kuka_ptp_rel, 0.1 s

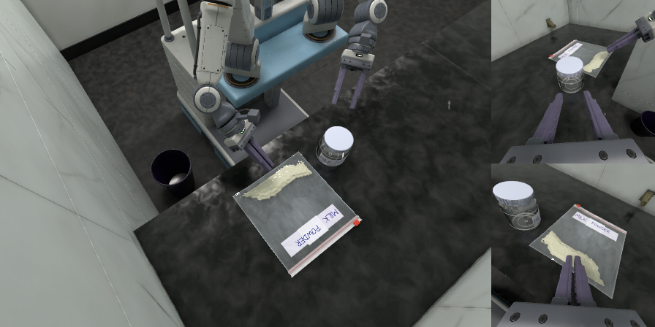R joints 50 7 129 68 49 51, 646 -358 914, 70 25 -67, 44 -89 12, 4. L joints -23 -3 137 102 25 60, 631 -74 954, 49 -66 -57, -79 -61 2, 41. Torso joints 540. Camera 885 -594 1612, -36 25 -90, 59 81 -1

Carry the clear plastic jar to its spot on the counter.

R: PTP_REL {A1 -3.18, A2 1.66, A3 -0.90, A4 2.42, A5 0.04, A6 -0.17}
R: GRIP(0.0)
L: PTP_REL {A1 -1.06, A2 1.25, A3 -0.27, A4 3.83, A5 -0.95, A6 -2.99}
